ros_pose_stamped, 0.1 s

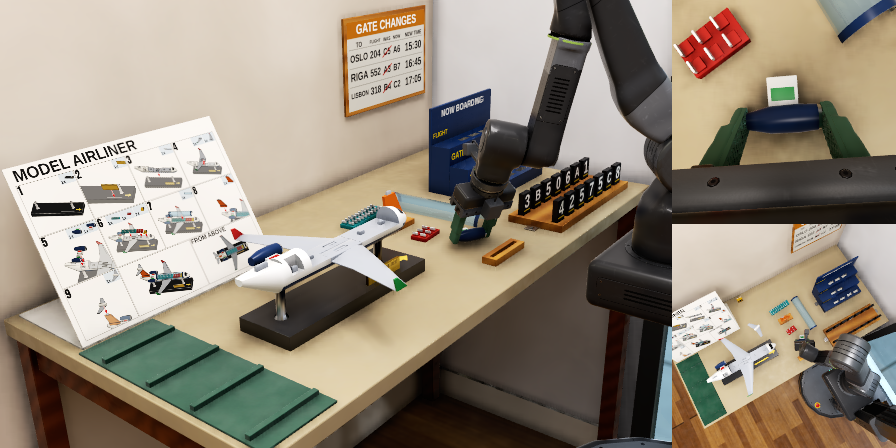R 406 133 21, 37 -17 -91, -43 -90 0, 62. Base. Camera -342 1382 596, 62 -70 -36, -76 -65 -4
pose: {position: {x: 0.4059, y: 0.1331, z: 0.0207}, orientation: {x: 0.954, y: -0.216, z: 0.203, w: 0.046}}
gripper: {position: 0.0619}
base: {forward: 0.0000, left: 0.0000, turn_left: 0.000}

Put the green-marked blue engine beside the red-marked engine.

pose: {position: {x: 0.4062, y: 0.1328, z: 0.0480}, orientation: {x: 0.954, y: -0.217, z: 0.204, w: 0.044}}
gripper: {position: 0.0522}
base: {forward: 0.0000, left: 0.0001, turn_left: 0.000}
